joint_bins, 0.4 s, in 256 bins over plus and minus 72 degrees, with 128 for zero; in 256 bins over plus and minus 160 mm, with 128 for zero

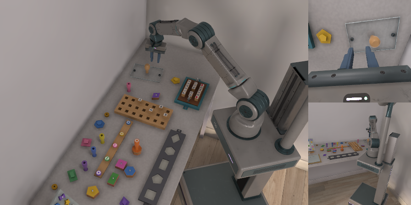R joints 56 54 -12 70 11 59 -131, 355 -567 123, -1 1 -100, 88 -47 -1, 28. Torso joints 576. Base. Camera 772 821 1413, -19 -63 -75, -97 24 5

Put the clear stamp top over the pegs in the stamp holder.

128 141 129 107 128 136 131 64 128 128 128 128
